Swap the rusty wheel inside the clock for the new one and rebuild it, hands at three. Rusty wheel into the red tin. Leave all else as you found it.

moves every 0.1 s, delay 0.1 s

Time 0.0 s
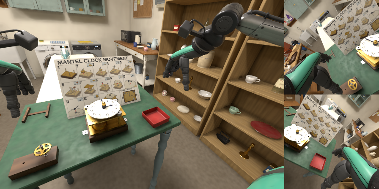C530 R533542348500600500457500590096t515488623i521606624m504606625r487607622l472604602e611515278 L418551317500600500543500410096t515512623i521394624m504394625r487393622l472396602e386541231 E474523

hold
R500498499 L500498500
R500493499e500493498 L500493499e503499501
R501487499e500484496 L500486499e505496501
R501480499e500475495 L501480499e506490500
R501477498501500500500e500471494 L501477498e507486500
R500473499e499468494 L501473499501500501500e508483500
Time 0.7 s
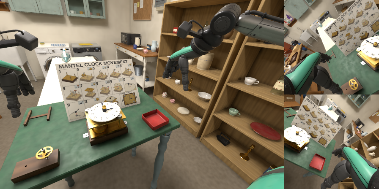C529 R532541351500600500457500590096t515488623i521606624m504606625r487607622l472604602e609513279 L417550319501600500543500410096t515512623i521394624m504394625r487393622l472396602e387544234 E474523

R500473500e499467495 L500473500e507481500
R500474500e498468495 L500475500500500500500e507480500
R500478500e499472496 L500479500e505481498
R499479500e499473497 L500480500e505482499
R500480500e499474497 L500480500e505481498
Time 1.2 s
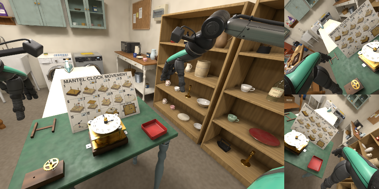C527 R530542355500600501456500590096t515488623i521606624m504606625r487607622l472604602e606509281 L415551323500600500543500410096t515512623i521394624m504394625r487393622l472396602e388546238 E474523

R500479500e499473497 L500479500e505481499
R500480500e499474497 L500480500e505481498
R500479500e499474498 L500478500e505481499
R500478500e499474498 L500478500e505480499
R500477500e499473498 L500477500e505480499
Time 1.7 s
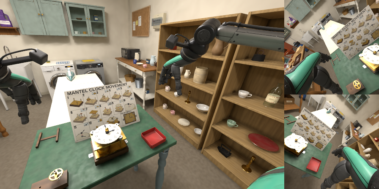C525 R528544359500600501456500590096t515488623i521606624m504606625r487607622l472604602e604509284 L413552327500600500543500410096t515512623i521394624m504394625r487393622l472396602e389550241 E474523

R500478500e499473498 L499478500e504479499
R500478500e499474499 L499479500e504480499
R500478500499500500500e499474499 L500478500e504480500
R499478501e499474500 L500478500e504480501
R499478501e499475499 L500478500e504481501
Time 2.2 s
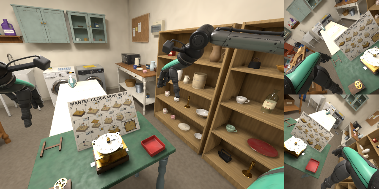C523 R526545361500600500456500590096t515488623i521606624m504606625r487607622l472604602e602507285 L412553329500600500543500410096t515512623i521394624m504394625r487393622l472396602e390551243 E474523

R500480501e500477499 L500480500e504482501
R500480500e500478499 L500481500e505483502
R500481500e501479500 L500482501e505485502
R500485500e501480500 L500485501e504487501
R500491500e501487500 L500491500499500500500e504493501
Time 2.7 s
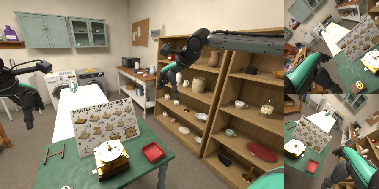C523 R525547363500600500456500590096t515488623i521606624m504606625r487607622l472604602e601509287 L411556331500600500543500410096t515512623i521394624m504394625r487393622l472396602e391556245 E474523

Le503500501
hold
hold
hold
hold
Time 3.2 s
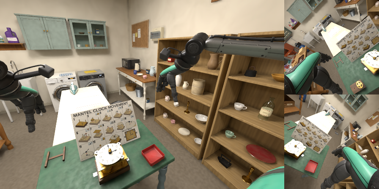C523 R525548363500600500456500590096t515488623i521606624m504606625r487607622l472604602e601509287 L411557331500600500543499410096t515512623i521394624m504394625r487393622l472396602e392558245 E474523

hold
B502499500
B507497501
B514493503
B521490505
B528487506
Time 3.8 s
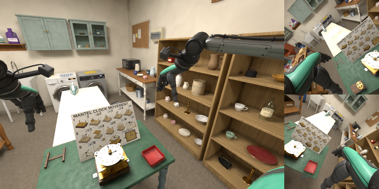C522 R525547363500600500456500590096t515488623i521606624m504606625r487607622l472604602e601509290 L411556331500600500543500410096t515512623i521394624m504394625r487393622l472396602e392558248 E474523

B534484506
B538482507
R500500502 B540481508
B540481508
B540481508
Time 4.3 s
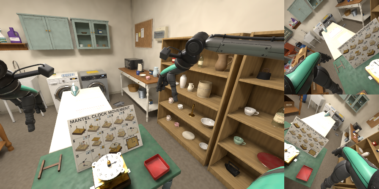C523 R525548363500600500456500590096t515488623i521606624m504606625r487607622l472604602e601509287 L411557331500600499543499410096t515512623i521394624m504394625r487393622l472396602e392557245 E474523

B539482508
B536483507
B531485506
B525488505
B519492504
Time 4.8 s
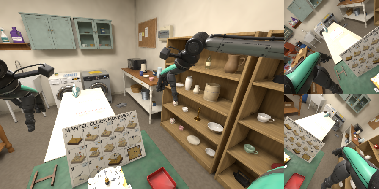C523 R525548363500600499456501590096t515488623i521606624m504606625r487607622l472604602e601509287 L411557331500600499543499410096t515512623i521394624m504394625r487393622l472396602e392557246 E474523

B511495502
hold
hold
hold
hold
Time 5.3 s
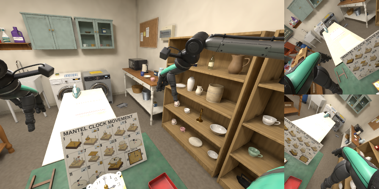C523 R525548363500600500456500590096t515488623i521606624m504606625r487607622l472604602e601509287 L411557331500600500543499410096t515512623i521394624m504394625r487393622l472396602e392557246 E474523

hold
hold
hold
hold
hold
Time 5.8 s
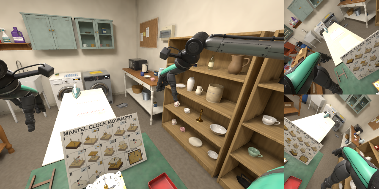C523 R525548363500600500456500590096t515488623i521606624m504606625r487607622l472604602e601509287 L411557331500600499543499410096t515512623i521394624m504394625r487393622l472396602e392557245 E474523

E505506
E525527
E553558
E580588
E592601
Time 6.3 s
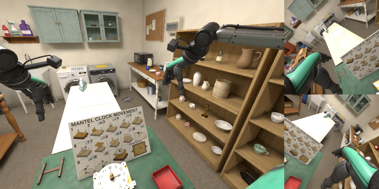C530 R541544360500600500467500594096t515488623i521606624m504606625r487607622l472604602e608506275 L424553341500600499533499405096t515512623i521394624m504394625r487393622l472396602e395554258 E480530

E583591
E556561
hold
hold
hold
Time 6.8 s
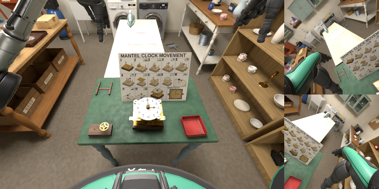C551 R584535342500600500500500600096t515488623i521606624m504606625r487607622l472604602e619496241 L467544364500600499499499400096t515512623i521394624m504394625r487393622l472396602e413545295 E500551

hold
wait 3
Li499500500m500507500r500502500
Li497500500m500533494r500520501l501508504
Li495500500m501556473r501552487l503537506
Li495500500m502552457r502563457l507561486
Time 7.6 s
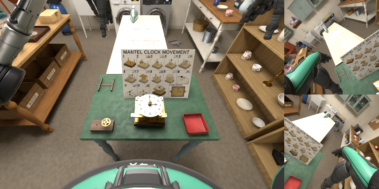C551 R584535342500600500501500600096t515488623i521606624m504606625r487607622l472604602e619496240 L468544364500600499499499400086t515512623i518394624m504427618r488416622l473407607e413545296 E500552

Lm502529460r502543447l506555457
Lm501509477r502515460l505528453
Lm500503491r501502486l501504471
Lm500500494r500500498l500499491
Lr500500498l500499497
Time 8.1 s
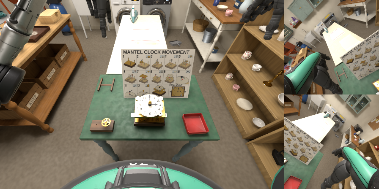C551 R584535342500600500501500600096t515488623i521606624m504606625r487607622l472604602e619496240 L468544364500600499499499400071t515512623i515395624m506457578r490460570l479461562e413545296 E500552

Lr500500498
Lr500500498l500500499
Lr500500498
L502504498500501500500t500496501i500510502
L508513493500503500500t500490501i500516501
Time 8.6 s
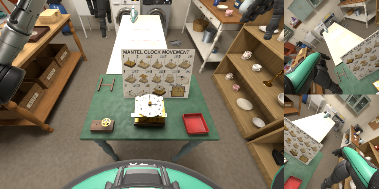C551 R584535342500600500501500600096t515488623i521606624m504606625r487607622l472604602e619496240 L468545364500600499499499400070t515512623i515397624m506456574r490460567l479461560e413545295 E500552

L516525488500505500500t500489501i500516497
L525537482500507500500t500488500i500512491
L530546478500508500500t500490496i501511484
L531549476500509500500t500488488i501511486
L531549476500509500500t500488483i501510491
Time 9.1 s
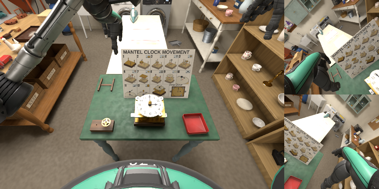C551 R584535342500600500501500600096t515488623i521606624m504606625r487607622l472604602e619496240 L480563355500600500487500401039t516493621i516422610m506456574r490460566l479461560e413557291 E500552

L531548476500510500500t500491486i501510497
L532549476500510500500t501490492i501505500
L531549476500510499500t501489497i500505500e503520489
L531548476500509499500t500499500i500502500
L530548477500509500500i500501500
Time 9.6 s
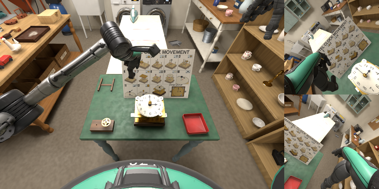C551 R584535342500600500501500600096t515488623i521606624m504606625r487607622l472604602e619496240 L495588343500600500470500404019t516477606i517431608m506456574r490460566l479461560e414568286 E500552

L531547477500509500500t500499500i500501500
L529546478500509500500
L524540481500507499500
L515532488500504499500i500502499
L507521494500502500500t501496499i501505498m500500498r500499498l500500499
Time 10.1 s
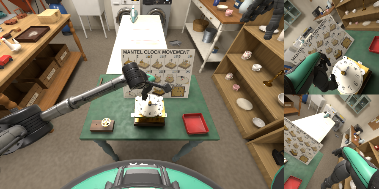C551 R584535342500600500501500600096t515488623i521606624m504606625r487607622l472604602e619496240 L508609333500600500458500409017t516476606i517432608m506456574r490460566l479461560e419577281 E500552

L502510498t501498500i500501500m500500501r500499500l501500500
Lt501496499i501503499m500500499r500500499l500500499
Lt500499500i499498501m500500501r500500501l500500501
hold
Lt500501501m500500501
hold
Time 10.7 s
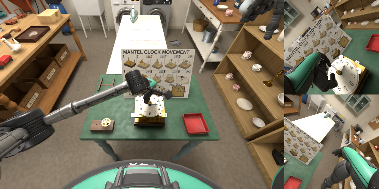C551 R584535342500600500501500600096t515488623i521606624m504606625r487607622l472604602e619496240 L509612332500600500458500409014t517473606i517433608m506456574r490459566l478461560e419578280 E500552

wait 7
L500509500
L501517499
L501519499
L501515499
L500513499
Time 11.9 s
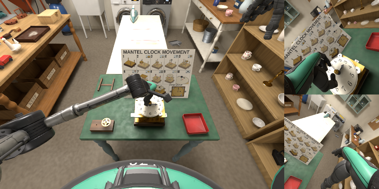C551 R584535342500600500501500600096t515488623i521606624m504606625r487607622l472604602e619496240 L509618332500600500458500409014t517474607i517433608m506456574r490459566l478461560e419580278 E500552

L500512500
L500512500
L500511500e498500499
L500507499
hold
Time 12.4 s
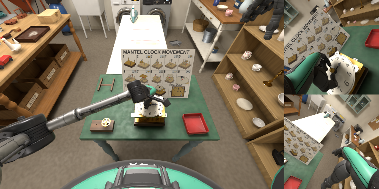C551 R584535342500600500501500600096t515488623i521606624m504606625r487607622l472604602e619496240 L509624332500600500458500409014t517474607i517433608m506456574r490459566l478461560e419580277 E500552

L500500500
Lt500497500i500503500
Lt500495500i500505500
hold
Li500505500
Lt500498500i500505500
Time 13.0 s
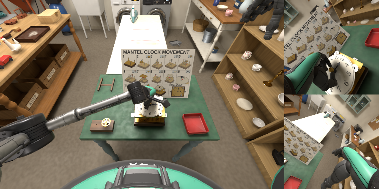C551 R584535342500600500501500600096t515488623i521606624m504606625r487607622l472604602e619496240 L509624332500600500458500409008t517469607i518437608m506456574r490459566l478461560e419580277 E500552

Li500505500
Lt500498500i500505500
Lt500501499i500501499
Lt501491495i502509494m500500499r500500498l500500498
Lt503481489i504517488m500500497r500500497l501500497
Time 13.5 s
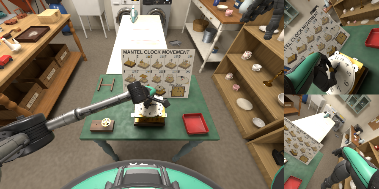C551 R584535342500600500501500600096t515488623i521606624m504606625r487607622l472604602e619496240 L509624332500600500458500409005t517469607i518441608m506456574r490459566l478461560e419580277 E500552

Lt503474484i505522483
Lt503475484m500500497r500500497l501499497
Lt503474483i505524483m500500497r500500497
Lt503474482i505524483m500500497l500500498
Lm500500497r500500497l500500498
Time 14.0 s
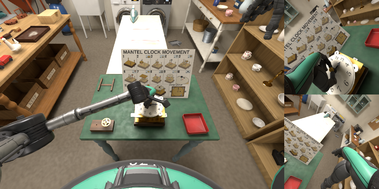C551 R584535342500600500501500600096t515488623i521606624m504606625r487607622l472604602e619496241 L509624332500600500458500409004t518468607i519441608m506456569r490459562l479460556e419580277 E500552

hold
L500500500i505524481m500500497r500499497l500499498
L500498500
L500496500m500500497r500499498l500499498
L500495500
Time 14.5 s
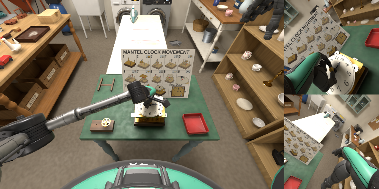C551 R584535342500600500501500600096t515488623i521606624m504606625r487607622l472604602e619496240 L509623332499600500458499409004t518467608i519441609m506456565r490459558l478459553e419580277 E500552

L500493500t503474481m500499498r499499498l500499498
L500490500
L500493499
hold
hold
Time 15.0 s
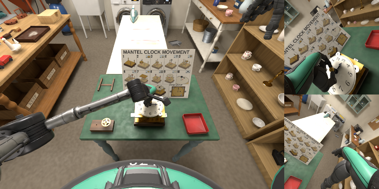C551 R584535342500600500501500600096t515488623i521606624m504606625r487607622l472604602e619496240 L509621332500600500458500409004t518467608i519441609m506455563r490458556l478458551e419580278 E500552

hold
L500504500t502478484i504522484m500500499r500499499
L500508500t502484490i503516490
L500508500t501494497i501506497m500499500r500499500
Lt500501500i500499500m500500501r500501500
hold
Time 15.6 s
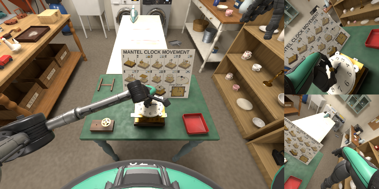C551 R584535342500600500501500600096t515488623i521606624m504606625r487607622l472604602e619496240 L509623332500600500458500409005t518467608i518441609m506455563r490457556l478458551e419580278 E500552

Lt500502500i500497500
Lt500503500i500497500
Lt500505500i500496500
Lt500502499i499496499m500501505r500501504l500502504
Li499498499m500500506r500501503l500501503
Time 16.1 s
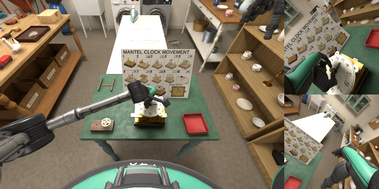C551 R584535342500600500501500600096t515488623i521606624m504606625r487607622l472604602e619496240 L509623332500600500458500409011t518472608i519437609m506455563r490458556l478458551e419580277 E500552

Lt499498499m500500506r500501507l501502506
Lm500500506l501501503
L500498500m500501505r500500503
Lt500497500i500503500r500500504l500500503
L500498500t500495500i500505500m500500502
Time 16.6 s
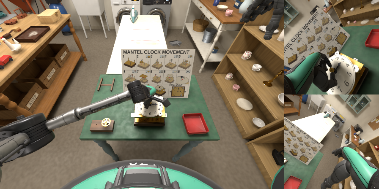C551 R584535342500600500501500600096t515488623i521606624m504606625r487607622l472604602e619496240 L509623332500600500458500409010t517470606i518436608m506457573r490460563l479461556e419580278 E500552

hold
Li501505500
Lt500503499i500501499
Lt501500498i501503498m500500499r500500499
Lt501497497i501504497m500500497r500500497l501500498
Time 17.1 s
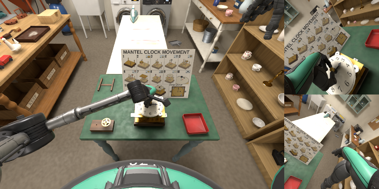C551 R584535342500600500501500600096t515488623i521606624m504606625r487607622l472604602e619496240 L509623332500600500458500409005t517468606i518440608m506456574r490460566l478461559e419580278 E500552

Lt501494498i501505498
Lm500500497r500500497l501499497
Lt500495498i500506498m500500497r500500497
Li501506498m500500497l501500498
Lt500494498m500500497r500500497l500500498
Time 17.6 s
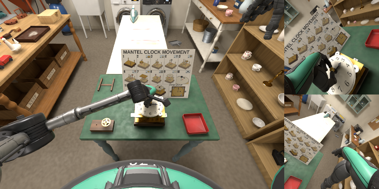C551 R584535342500600500501500600096t515488623i521606624m504606625r487607622l472604602e619496240 L509623332500600500458500409003t518466605i518441608m506456570r490460562l479460556e419580278 E500552

Lt500495498m500500497l500500498
hold
L499495500m500500497r500499497l500499498
L499489500
L490487505500498500500
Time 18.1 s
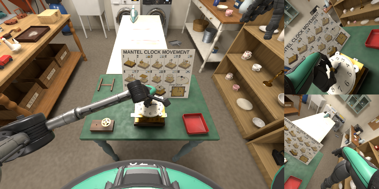C551 R584535342500600500501500600096t515488623i521606624m504606625r487607622l472604602e619496240 L509621332500600500458500409002t517466606i519441608m506456565r490459558l479459553e419580278 E500552

L474493512500496500500t501496499m500499498r500499499l500499498
L458500520500493500500r500499499
L448507525500492500500
L448517525500491500500r499499499e473492488
L456532521500493500500r499499499
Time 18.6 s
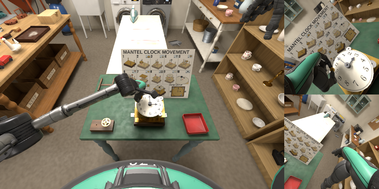C551 R584535342500600500501500600096t515488623i521606624m504606625r487607622l472604602e619496240 L492621341500600500467500406003t518466606i519441608m506455563r490458556l478458551e408577274 E500552

L469547515500495500500
L481555509500497500500
L490553504
L495544502501499500500
L497533502
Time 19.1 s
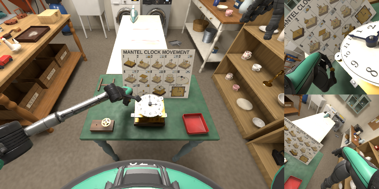C551 R584535342500600500501500600096t515488623i521606624m504606625r487607622l472604602e619496240 L480644347500600499473499404003t518467606i519442608m506455563r490457556l478458551e408581269 E500552

L499525500
L500519500
L501514499e504502501
L501508500
L499503500
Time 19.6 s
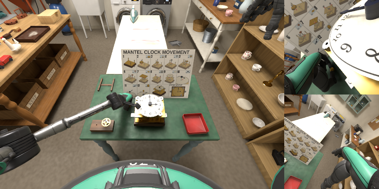C551 R584535342500600500501500600096t515488623i521606624m504606625r487607622l472604602e619496240 L479655347500600500474500404003t518467606i519442608m506455563r490457556l478458551e411583269 E500552

hold
hold
L500501500
hold
hold
L500502500
L500503500
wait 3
Lt500498499i500503499
Lt500499500i500501500
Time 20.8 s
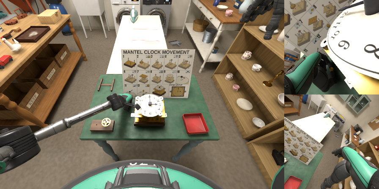C551 R584535342500600500501500600096t515488623i521606624m504606625r487607622l472604602e619496241 L479656347500600501474501404003t518467606i519442607m506455563r490457556l478458551e411583269 E500552

Lt500501500i500499500
Lt500502500i500498500
Lt500503500i500497500
Lt500504500i500497500
Lt499510502i498489501m500501504r500500503l500501503
Lt499511502i498487501m500502507r500501504
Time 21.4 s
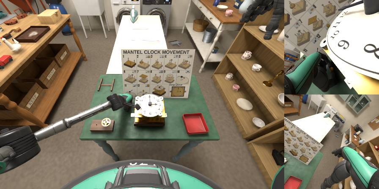C551 R584535342500600500501500600096t515488623i521606624m504606625r487607622l472604602e619496241 L479656347500600500474500404009t518471605i519438606m506456564r490458556l478458551e411583269 E500552

Lt499511502i498487501m500502508r500502507l501502506
Lt499507501i498492501m500500506l500501503
L499498499t500502501i499498501m500499505r500501506l501502505
L499489499t500498500i500502500
L500483500t500494499i501506499m500500499r501500500l501500501
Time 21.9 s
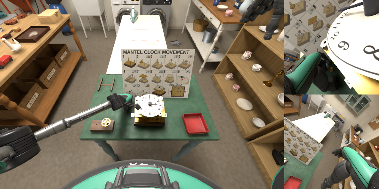C551 R584535342500600500501500600096t515488623i521606624m504606625r487607622l472604602e619496240 L479654347500600500474500404023t517479607i516427608m506457574r490460565l478461558e411583269 E500552

L500481501t500493498i501507498m500500497r500500497l501499497
L501487500t500499500i500501501m500500501r500500501l500500501
L500493500i500500501m500500502r500500502
Lt500499500i500502500m500500501r500500501l500500501
Lt500502500i500501500m500500501r500500501l500500501
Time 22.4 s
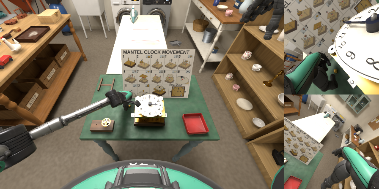C551 R584535342500600500501500600096t515488623i521606624m504606625r487607622l472604602e619496240 L479649347500600500474500403015t517475606i517432607m506457573r490460565l479461559e409581269 E500552

Lt501500500i500499500
hold
Ri499500500m500493500r500499500
Ri497500500m500467494r500480501l501492504
Ri495500500m501444473r501448487l503463506
Ri495500500m502448456r502437457l507439486
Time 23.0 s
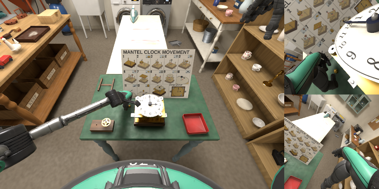C551 R584535342500600500501500600092t515488623i519606624m504585623r487595623l472600605e619496240 L479649347500600500474500404017t518475606i517431607m506457574r490460566l478461560e409581269 E500552

Rm501471460r502457447l507445457
Rm501491478r502485460l505472453
Rm501498493r501498486l501496471
Rm501500494r500500498l500500493
Rm500500495r500500498l500500498
